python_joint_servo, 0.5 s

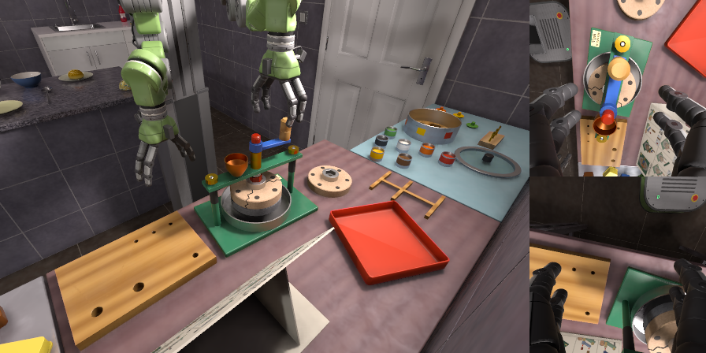R joints 35 -34 82 64 60 -149 -67, 372 -398 164, 0 0 -100, -5 100 0, 126, tips 18 -74 147, 18 74 147, -18 74 147, -18 -74 147. L joints -37 76 3 28 129 136 -20, 589 -189 314, 0 0 -100, 99 -10 0, 94, tips 18 55 147, 18 -55 147, -18 -55 147, -18 54 147. Torso joints 818. Base. Camera 967 -713 590, -50 63 -59, 78 63 1
right.servo_j([0.603, -0.587, 1.437, 1.124, 1.055, -2.592, -1.171])
right.gripper.move(0.126)
right.move_thumb(0.018, -0.074, 0.147)
right.move_index(0.018, 0.074, 0.147)
right.move_middle(-0.018, 0.074, 0.147)
right.move_ring(-0.018, -0.074, 0.147)
left.servo_j([-0.651, 1.323, 0.047, 0.491, 2.255, 2.369, -0.341])
left.gripper.move(0.094)
left.move_thumb(0.018, 0.055, 0.147)
left.move_index(0.018, -0.055, 0.147)
left.move_middle(-0.018, -0.055, 0.147)
left.move_ring(-0.018, 0.054, 0.147)
torso.move(0.818)
base.move(0.000, 0.000, 0.000)

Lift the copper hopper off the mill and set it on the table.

right.servo_j([0.597, -0.607, 1.453, 1.132, 1.060, -2.597, -1.160])
left.servo_j([-0.648, 1.287, 0.087, 0.509, 2.231, 2.404, -0.370])
left.move_thumb(0.018, 0.055, 0.146)
left.move_ring(-0.018, 0.055, 0.147)
base.move(0.023, -0.032, -0.187)
